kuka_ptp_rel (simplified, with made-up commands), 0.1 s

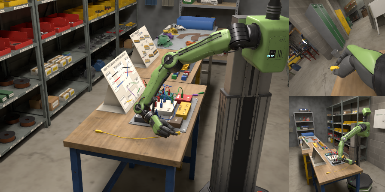R joints -47 54 51 78 113, 153 -464 875, 28 88 -38, 95 -31 -2, 2, tips 14 34 124, 16 57 126, 6 45 63, -10 42 56. Torso joints 779. Base. Camera 1531 -817 1676, -91 13 -40, 14 99 1

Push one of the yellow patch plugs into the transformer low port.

PTP_REL {A1 -0.20, A2 -0.29, A3 0.93, A4 -0.85, A5 -0.85}
GRIP(0.2)
SET_ring({ring_x 0.0, ring_y 1.3, ring_z -0.8})
